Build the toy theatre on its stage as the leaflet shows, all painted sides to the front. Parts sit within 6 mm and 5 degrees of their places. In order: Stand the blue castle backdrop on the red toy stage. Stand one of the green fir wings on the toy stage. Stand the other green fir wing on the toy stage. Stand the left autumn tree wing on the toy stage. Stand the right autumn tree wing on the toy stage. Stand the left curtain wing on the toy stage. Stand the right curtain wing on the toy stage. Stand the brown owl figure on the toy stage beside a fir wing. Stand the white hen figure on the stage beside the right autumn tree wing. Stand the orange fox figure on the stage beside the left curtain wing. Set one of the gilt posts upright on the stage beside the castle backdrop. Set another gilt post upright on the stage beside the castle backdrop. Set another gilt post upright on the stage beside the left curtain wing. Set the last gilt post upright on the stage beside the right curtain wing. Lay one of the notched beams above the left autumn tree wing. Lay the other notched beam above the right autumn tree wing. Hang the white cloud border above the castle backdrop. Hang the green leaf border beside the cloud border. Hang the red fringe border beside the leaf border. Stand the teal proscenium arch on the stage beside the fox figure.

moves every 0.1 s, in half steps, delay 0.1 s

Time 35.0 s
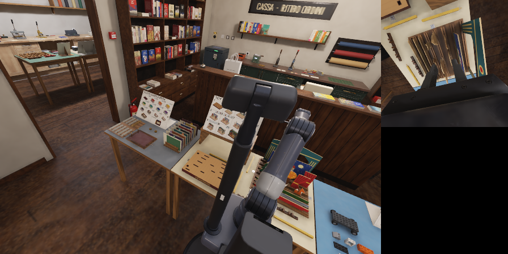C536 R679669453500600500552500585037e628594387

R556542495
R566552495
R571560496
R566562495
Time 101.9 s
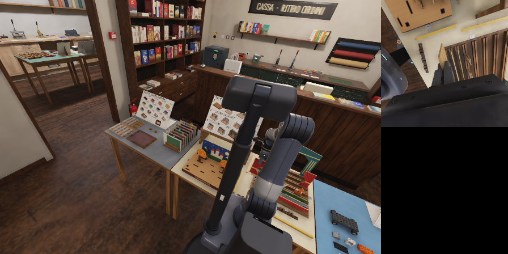C536 R628690425500600501553500585003e603578364

R394506506
R395506510
R395508516
R397508522
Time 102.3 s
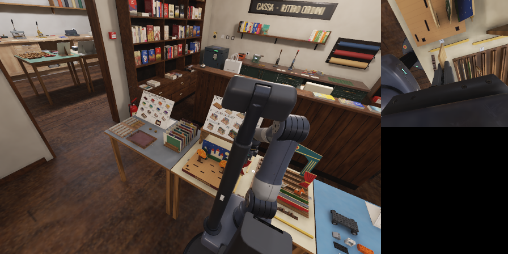C536 R604692427500600501553500585003e596577363

R398508530
R402508535
R403506543
R402508548
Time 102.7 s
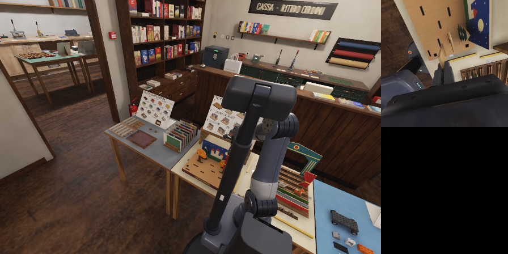C536 R581694432500600500553500585003e590579369

R404510547
R407510548
R406510551
R408512550
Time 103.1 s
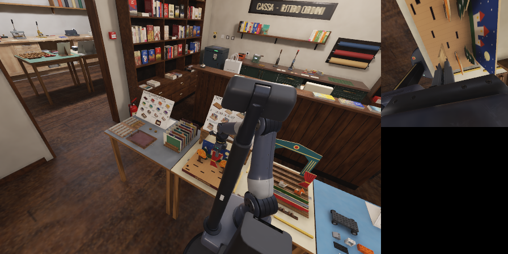C536 R560696442499600500553500585003e582584380

R409518549
R413524548
R424532542
R443540531
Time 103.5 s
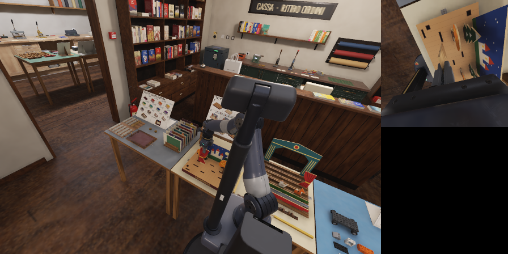C536 R540700453499600500552501585003e571592391

R466538518
R486528507
R498514501
hold
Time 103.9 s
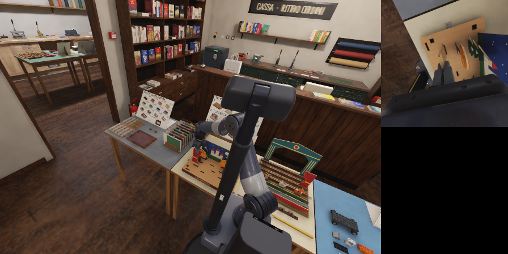C536 R531708458499600500553501585003e565599397

hold
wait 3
R504498499
hold
R503498497
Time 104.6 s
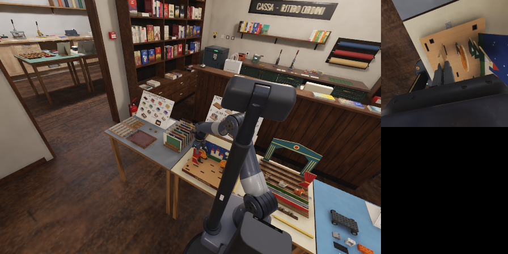C536 R531708458499600500553501585003e565600398

hold
hold
hold
R502502499
R502504499
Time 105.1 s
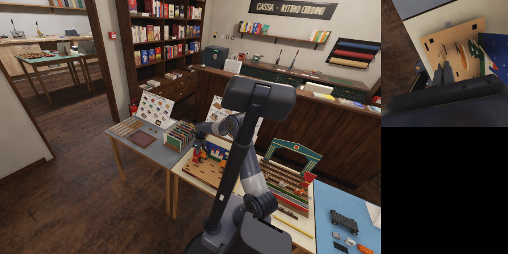C536 R531708458499600500553501585003e565599398

R502506499
R501508497
R501510497
R501508497
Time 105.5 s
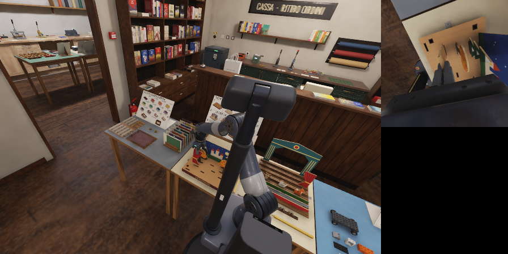C536 R531710458499600500553501585003e564600398

R501508497
R501508497
R502510499
R502510499
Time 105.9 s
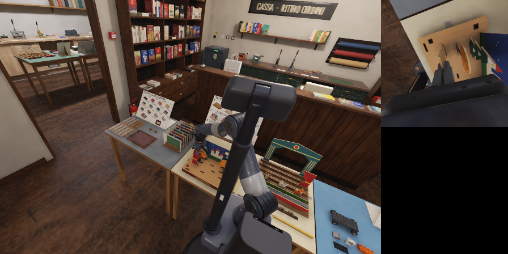C536 R531713458499600500553500585003e564601399

R501510497
R501508497
R501508497
R500508500
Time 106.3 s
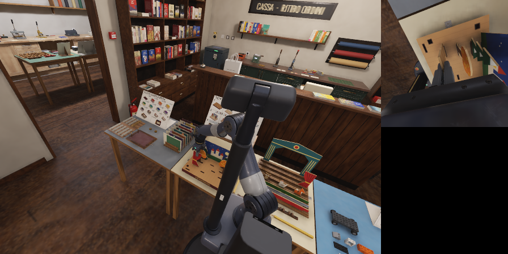C536 R531715458499600500553500585003e563602400

R500506500
R501498497
hold
hold
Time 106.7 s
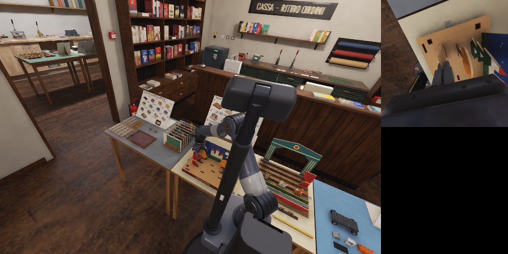C536 R531716458499600500553500585003e563602400

hold
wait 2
R500498500500500500513
hold
hold
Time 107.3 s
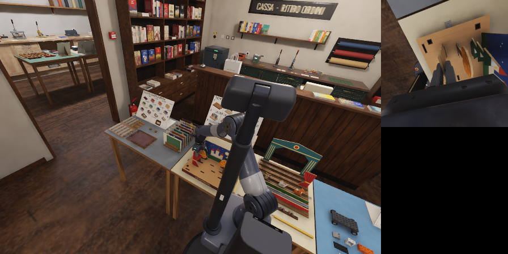C536 R531716458499600500553500585013e563602400

hold
R501494497
R503482497
R509468495
